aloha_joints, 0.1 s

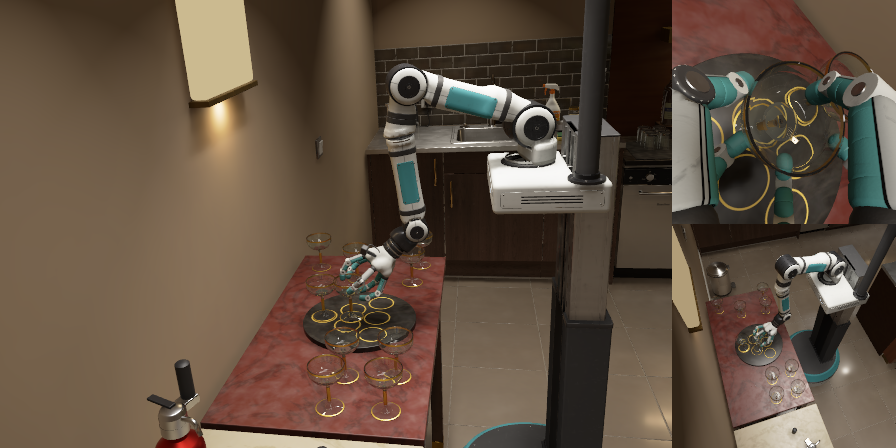R joints -13 62 125 1 -55 108, 557 110 147, 73 15 -67, -1 -97 -23, 82, tips 0 -52 147, 40 -13 145, 31 44 147, -25 34 145, -39 -13 145. Torso joints 981. Camera 247 1717 954, 20 -92 -35, -98 -18 -8
[-0.224, 1.076, 2.185, 0.021, -0.962, 1.882, 0.52, 0.000, -0.052, 0.147, 0.040, -0.013, 0.145, 0.031, 0.044, 0.147, -0.025, 0.034, 0.145, -0.039, -0.013, 0.145, 0.981]

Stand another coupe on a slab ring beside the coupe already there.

[-0.227, 1.105, 2.141, 0.024, -0.947, 1.882, 0.43, 0.000, -0.045, 0.146, 0.040, -0.013, 0.146, 0.027, 0.033, 0.145, -0.025, 0.034, 0.146, -0.039, -0.013, 0.146, 0.981]
